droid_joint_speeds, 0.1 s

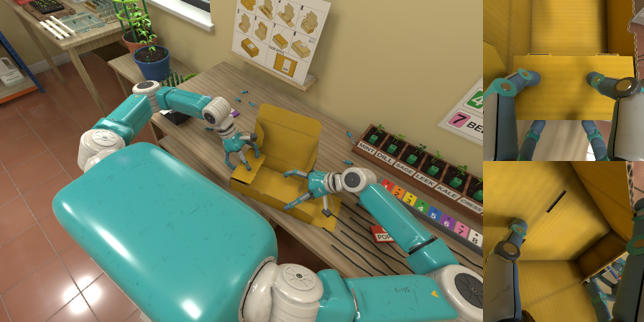R joints 63 70 -60 117 114 -53 -48, 404 -145 60, -7 69 -72, -8 72 69, 102, tips 0 -63 127, 92 0 112, 0 53 123, -89 0 114. L joints 71 47 -56 124 -100 72 -37, 381 46 72, 8 -49 -87, -59 -72 35, 73, tips 0 43 123, 44 0 124, 0 -43 123, -43 0 123. Torso joints 313. Base. Camera -51 -229 733, 51 34 -79, 59 -81 3

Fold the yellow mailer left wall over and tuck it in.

[0.00, 0.00, 0.00, 0.00, 0.00, 0.00, 0.00, 0.11, 0.000, 0.000, 0.000, 0.000, 0.000, 0.000, 0.000, 0.000, 0.000, 0.000, 0.000, 0.000, 0.48, -0.39, -0.32, -0.43, 0.19, 0.65, 0.12, 0.43, 0.000, 0.000, 0.000, 0.000, 0.000, 0.000, 0.000, 0.000, 0.000, 0.000, 0.000, 0.000, 0.000, 0.000, 0.000, 0.00]
